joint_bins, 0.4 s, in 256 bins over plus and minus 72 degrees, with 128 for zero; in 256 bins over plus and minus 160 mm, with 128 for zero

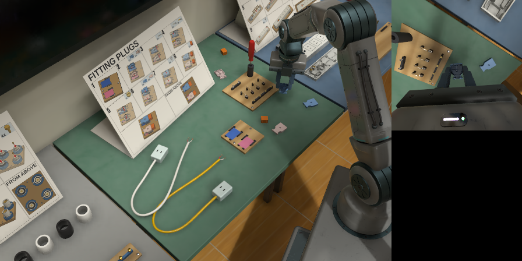R joints 37 32 -10 104 8 45 22, 415 -357 821, 1 0 -100, -96 -27 -1, 29. Torso joints 412. Base. Camera 146 788 1932, 30 -57 -76, -90 -44 -2

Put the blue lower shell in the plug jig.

105 122 122 139 130 124 167 0 128 128 128 128
